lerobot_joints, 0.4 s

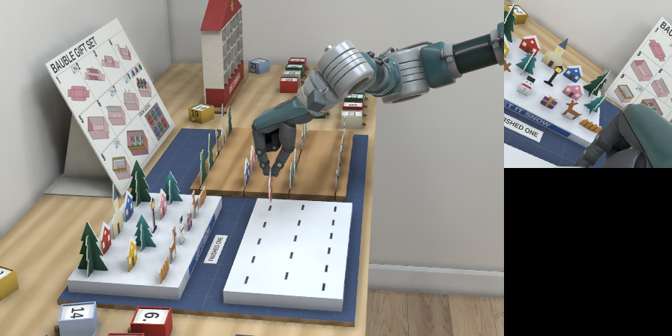R joints 66 17 -66 97 25 -100 73, 607 21 133, 10 -2 -99, 97 -22 11, 0, tips 15 40 124, 18 52 126, 6 45 62, -10 43 56, -22 41 51. Torso joints 668. Base. Camera 498 1237 654, 11 -91 -39, -99 -11 -2
{"j1.pos": 66.1, "j2.pos": 17.3, "j3.pos": -65.5, "j4.pos": 97.4, "j5.pos": 24.6, "j6.pos": -99.7, "j7.pos": 73.3, "grip.pos": 0, "thumb_x.pos": 15.1, "thumb_y.pos": 39.8, "thumb_z.pos": 124.2, "index_x.pos": 17.5, "index_y.pos": 51.7, "index_z.pos": 125.6, "middle_x.pos": 6.1, "middle_y.pos": 45.4, "middle_z.pos": 62.4, "ring_x.pos": -10.0, "ring_y.pos": 43.0, "ring_z.pos": 55.9, "little_x.pos": -21.8, "little_y.pos": 41.5, "little_z.pos": 51.4, "t1.pos": 668.3, "forward.pos": 0.0, "left.pos": 0.0, "turn_left.pos": 0.0}

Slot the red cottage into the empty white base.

{"j1.pos": 68.8, "j2.pos": 1.0, "j3.pos": -70.0, "j4.pos": 80.4, "j5.pos": 21.1, "j6.pos": -97.3, "j7.pos": 76.6, "grip.pos": 0, "thumb_x.pos": 16.0, "thumb_y.pos": 49.5, "thumb_z.pos": 120.9, "index_x.pos": 18.1, "index_y.pos": 42.5, "index_z.pos": 122.0, "middle_x.pos": 6.1, "middle_y.pos": 44.6, "middle_z.pos": 62.9, "ring_x.pos": -10.4, "ring_y.pos": 42.4, "ring_z.pos": 56.0, "little_x.pos": -21.2, "little_y.pos": 41.0, "little_z.pos": 51.8, "t1.pos": 669.9, "forward.pos": 0.0, "left.pos": 0.0, "turn_left.pos": 0.0}
